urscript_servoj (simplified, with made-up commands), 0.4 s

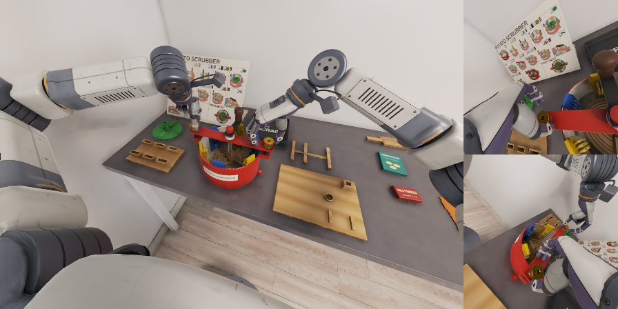R joints 89 19 -73 87 111 -78 -38, 491 50 164, 0 0 -100, -28 96 0, 45, tips 12 14 124, 24 74 125, 6 75 125, -10 40 66, -21 39 60. L joints 111 65 -96 123 68 -91 82, 507 297 166, 0 0 -100, -89 -45 0, 45, tips 19 -15 125, 23 -74 125, 6 -74 125, -10 -41 66, -21 -39 59. Torso joints 626. Base. Camera 125 25 478, 64 23 -73, 34 -94 0
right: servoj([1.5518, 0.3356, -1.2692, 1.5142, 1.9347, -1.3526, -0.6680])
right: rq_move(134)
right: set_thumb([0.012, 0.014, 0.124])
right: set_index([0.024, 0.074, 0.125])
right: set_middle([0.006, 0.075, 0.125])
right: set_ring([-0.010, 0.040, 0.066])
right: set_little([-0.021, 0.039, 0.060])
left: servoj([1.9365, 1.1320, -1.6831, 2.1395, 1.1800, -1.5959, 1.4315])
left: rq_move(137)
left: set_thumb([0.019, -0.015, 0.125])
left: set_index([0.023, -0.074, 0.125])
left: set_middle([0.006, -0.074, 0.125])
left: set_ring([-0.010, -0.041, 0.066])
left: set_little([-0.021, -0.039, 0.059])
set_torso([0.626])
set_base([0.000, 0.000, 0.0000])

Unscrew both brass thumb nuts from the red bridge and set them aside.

right: servoj([1.5452, 0.3654, -1.2568, 1.5174, 1.9448, -1.3707, -0.6910])
right: rq_move(201)
right: set_thumb([0.016, 0.035, 0.121])
right: set_index([0.023, 0.066, 0.124])
right: set_middle([0.006, 0.066, 0.123])
right: set_ring([-0.010, 0.040, 0.063])
right: set_little([-0.020, 0.039, 0.056])
left: servoj([1.9405, 1.1414, -1.6722, 2.1900, 1.1859, -1.6220, 1.4647])
left: rq_move(202)
left: set_thumb([0.016, -0.034, 0.122])
left: set_index([0.023, -0.066, 0.124])
left: set_middle([0.006, -0.065, 0.123])
left: set_ring([-0.010, -0.041, 0.063])
left: set_little([-0.021, -0.039, 0.056])
set_base([0.000, 0.000, 0.0001])
